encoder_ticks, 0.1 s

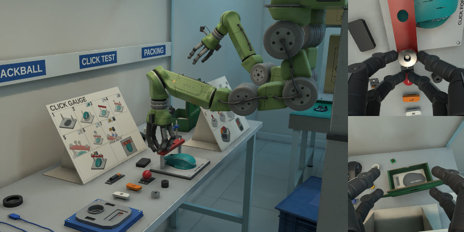R joints 22 0 76 68 58 -129 127, 603 -352 365, 67 -6 -74, -9 -100 0, 74, tips 18 -45 146, 18 45 147, -18 45 147, -18 -45 147. L joints 5 -21 87 39 49 -133 34, 491 236 100, 0 0 -100, -99 16 0, 26, tips 19 22 147, 18 -19 147, -18 -7 147, -18 11 146. Torso joints 715. Base. Camera -142 1380 562, 43 -86 -25, -89 -45 1
2294,2045,2916,2822,2706,578,3488,74,18,-45,146,18,45,147,-18,45,147,-18,-45,147,2110,1806,3040,2492,2605,538,2435,26,19,22,147,18,-19,147,-18,-7,147,-18,11,146,715,0,0,2048

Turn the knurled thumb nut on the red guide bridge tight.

2294,2045,2916,2822,2706,578,3488,75,18,-45,146,18,45,147,-18,45,147,-18,-45,147,2110,1806,3040,2492,2605,538,2435,25,18,22,147,18,-19,147,-18,-4,147,-18,5,146,715,0,0,2048
